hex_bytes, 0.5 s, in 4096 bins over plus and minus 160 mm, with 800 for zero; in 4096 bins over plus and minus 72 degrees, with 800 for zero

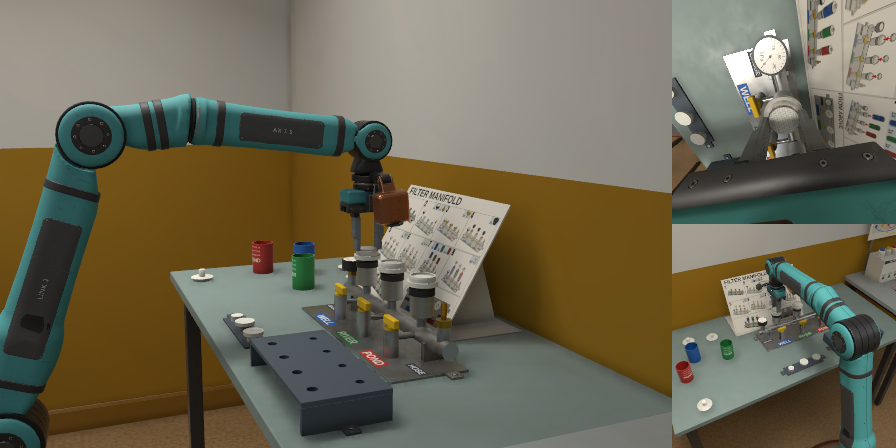R 68 280 1439, 0 100 0, 93 0 36, 39. Camera 439, 0 16 99, 100 0 0

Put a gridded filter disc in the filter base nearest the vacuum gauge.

8008047E4800800800797
